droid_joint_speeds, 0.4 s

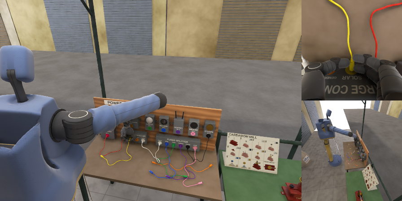R joints 83 39 -117 95 -56 -15 64, 771 -269 51, 14 -2 -99, 18 98 0, 7, tips 0 -16 158, 15 11 160, -15 16 160. Torso joints 915. Base. Camera -585 -667 1197, 88 12 -46, 13 -99 -1

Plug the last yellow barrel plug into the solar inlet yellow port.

[0.00, 0.00, 0.00, 0.00, 0.00, 0.00, 0.00, 0.86, 0.000, -0.003, -0.005, 0.000, 0.005, -0.001, 0.000, 0.006, -0.003, 0.000, 0.000, 0.000, 0.000]
